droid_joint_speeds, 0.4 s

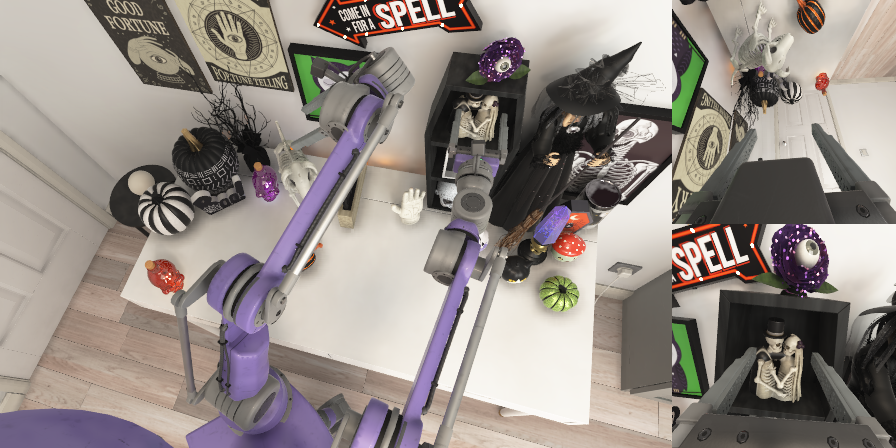R joints -36 41 91 83 12 93, 669 374 444, 67 74 -10, 74 -67 0, 80. L joints 27 20 69 -42 102 -71, 334 527 496, -55 49 -67, -66 -75 0, 80. Torso joints 313. Camera 190 -41 1213, 12 42 -90, 87 -49 -11

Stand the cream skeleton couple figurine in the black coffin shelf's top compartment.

[0.08, -0.64, 0.43, 0.07, 0.08, -0.07, 0.00, 0.00, 0.00, 0.00, 0.00, 0.00, 0.00, 0.00, 0.000]
